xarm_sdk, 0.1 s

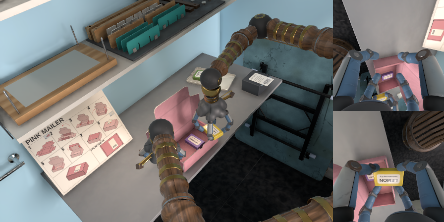R 573 -167 1030, -1 -1 -100, -5 100 -1, 74, tips 0 -48 178, 47 -2 178, -1 46 178, -47 1 178. L 742 45 1056, 21 -31 -93, 96 25 13, 79, tips 0 50 179, 50 0 179, 0 -49 179, -49 0 179. Base. Camera 426 672 1940, 29 -68 -67, -95 -28 -13
right.set_servo_cartesian([573.3, -167.5, 1029.5, -179.6, -0.5, -177.3])
right.set_gripper_position(322)
right.move_thumb(0.0, -47.6, 178.0)
right.move_index(46.8, -1.6, 178.0)
right.move_middle(-1.5, 46.0, 178.1)
right.move_ring(-47.0, 1.1, 178.1)
left.set_servo_cartesian([742.2, 45.4, 1056.0, 172.0, 20.7, 101.7])
left.set_gripper_position(345)
left.move_thumb(0.0, 49.5, 178.7)
left.move_index(49.6, 0.2, 178.9)
left.move_middle(-0.1, -49.4, 178.5)
left.move_ring(-49.2, 0.4, 178.7)
base.move(0.0, 0.0, 0.0)

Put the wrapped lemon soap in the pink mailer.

right.set_servo_cartesian([607.4, -127.5, 1028.4, -180.0, -0.1, -171.7])
right.set_gripper_position(257)
right.move_thumb(0.0, -36.5, 174.4)
right.move_index(31.8, 7.8, 173.0)
right.move_middle(9.5, 31.0, 173.1)
right.move_ring(-31.0, -9.8, 172.1)
left.set_servo_cartesian([742.1, 45.3, 1056.0, 171.9, 20.7, 101.7])
left.set_gripper_position(346)
left.move_thumb(0.0, 49.6, 178.7)
left.move_index(49.7, 0.2, 178.9)
left.move_middle(-0.1, -49.5, 178.5)
left.move_ring(-49.3, 0.4, 178.6)
base.move(0.0, -0.1, 0.0)
